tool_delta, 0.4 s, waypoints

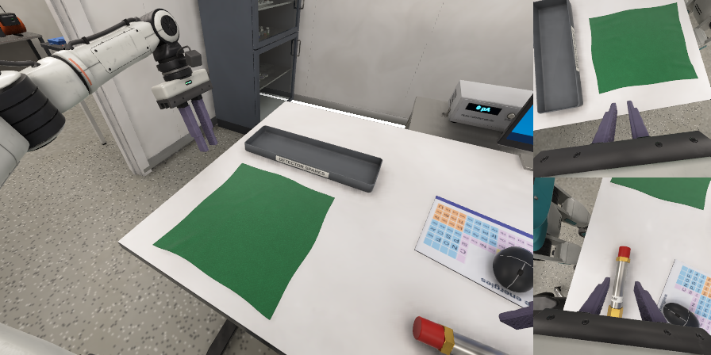R 328 363 81, -24 96 11, 40 0 92, 56. L -153 343 516, 25 96 -15, -52 0 -85, 24. Base. Camera 437, 0 67 75, 100 0 0

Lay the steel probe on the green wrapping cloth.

R497497499501500500500 L500500500500500498500 B499500500
